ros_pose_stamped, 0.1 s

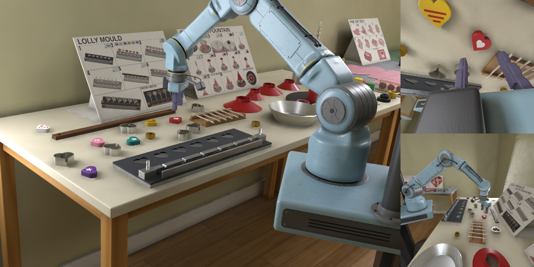R 585 -299 848, -1 1 -100, -1 -100 -1, 50. Base. Camera 145 1149 1303, 22 -91 -34, -96 -26 7
pose: {position: {x: 0.5848, y: -0.2990, z: 0.8482}, orientation: {x: -1.000, y: 0.003, z: 0.003, w: 0.003}}
gripper: {position: 0.0500}
base: {forward: 0.0000, left: 0.0000, turn_left: 0.000}

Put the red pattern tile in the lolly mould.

pose: {position: {x: 0.5861, y: -0.3048, z: 0.8384}, orientation: {x: -1.000, y: 0.004, z: 0.001, w: 0.001}}
base: {forward: 0.0000, left: -0.0002, turn_left: 0.000}
